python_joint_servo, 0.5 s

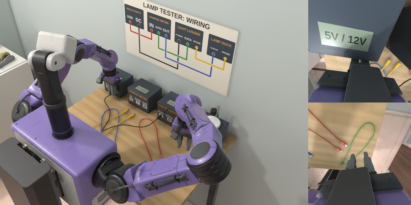R joints 158 50 30 124 -33 -85 54, 405 -240 158, 0 0 -100, 30 -95 0, 26. L joints 132 -3 -15 87 33 -56 -6, 560 320 47, 1 -1 -100, 0 -100 1, 10. Torso joints 719. Base. Camera -327 -681 1104, 59 48 -65, 63 -78 0
right.servo_j([2.751, 0.881, 0.521, 2.171, -0.580, -1.487, 0.947])
right.gripper.move(0.026)
left.servo_j([2.307, -0.047, -0.255, 1.512, 0.571, -0.974, -0.097])
left.gripper.move(0.010)
torso.move(0.719)
base.move(0.000, 0.000, 0.000)

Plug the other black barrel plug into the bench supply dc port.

right.servo_j([2.737, 0.873, 0.526, 2.158, -0.579, -1.484, 0.941])
left.servo_j([2.255, -0.039, -0.254, 1.422, 0.576, -1.011, -0.065])
left.gripper.move(0.006)
